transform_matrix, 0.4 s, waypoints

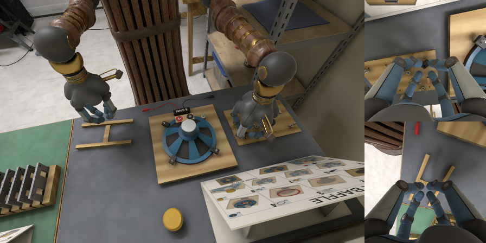R 382 -312 103, 0 0 -100, 76 -64 0, 17, tips 0 -18 179, 18 0 179, 0 18 178, -18 0 179. L 628 157 45, 0 0 -100, 42 -91 0, 29, tips 0 24 179, 24 0 179, 0 -24 179, -24 0 179. Base. Camera 860 -173 621, -53 18 -83, 39 92 -4
right matrix: 0.644 0.765 0.002 0.382 0.765 -0.644 0.000 -0.312 0.001 0.002 -1.000 0.103; gripper: 0.017; thumb: 0.000 -0.018 0.179; index: 0.018 0.000 0.179; middle: 0.000 0.018 0.178; ring: -0.018 0.000 0.179
left matrix: 0.907 0.420 0.000 0.628 0.420 -0.907 -0.001 0.157 -0.001 0.001 -1.000 0.045; gripper: 0.029; thumb: 0.000 0.024 0.179; index: 0.024 0.000 0.179; middle: 0.000 -0.024 0.179; ring: -0.024 0.000 0.179
base: 0.000 0.000 0.000

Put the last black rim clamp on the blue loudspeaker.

right matrix: 0.644 0.765 0.002 0.382 0.765 -0.644 -0.001 -0.313 0.001 0.002 -1.000 0.103; middle: 0.000 0.018 0.179
left matrix: 0.908 0.420 0.004 0.628 0.420 -0.908 -0.002 0.157 0.003 0.003 -1.000 0.027; gripper: 0.030; index: 0.025 0.000 0.179; ring: -0.025 0.000 0.179
